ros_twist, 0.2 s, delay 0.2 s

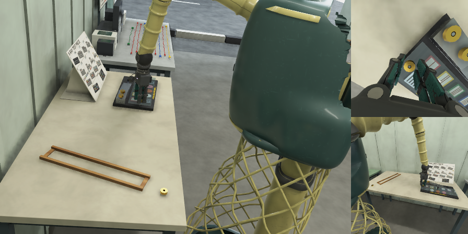R 709 -175 62, 0 0 -100, 79 -61 0, 32. Base. Camera -65 1193 835, 33 -81 -48, -89 -44 13

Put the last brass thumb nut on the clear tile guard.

twist: {linear: {x: -0.004, y: 0.001, z: 0.096}, angular: {x: 0.00, y: 0.00, z: 0.00}}
gripper: {position: 0.032}
cmd_vel: {linear: {x: 0.000, y: 0.000}, angular: {z: 0.00}}
